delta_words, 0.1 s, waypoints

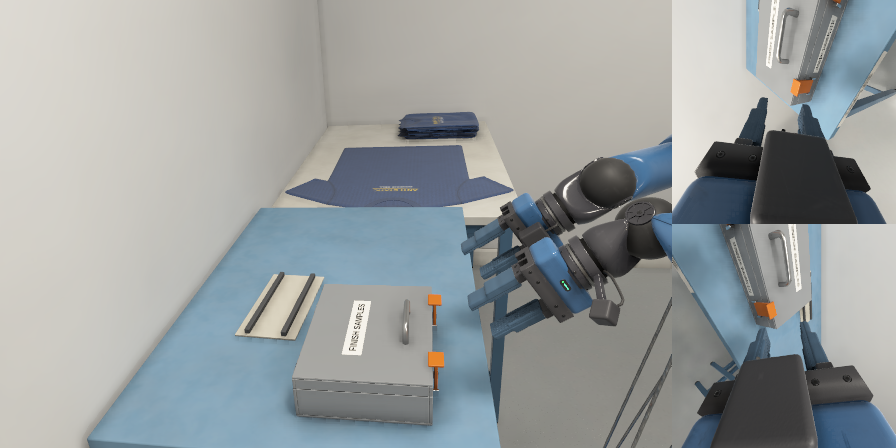R 207 416 758, -80 58 13, -58 -81 9, 45. L 182 416 600, -80 59 13, 58 81 -9, 46. Base. Camera 579, -3 41 91, 100 7 0

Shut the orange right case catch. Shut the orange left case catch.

R right 1 up 3 tipaway 0 L right 2 up 3 tipaway 0 B500500500
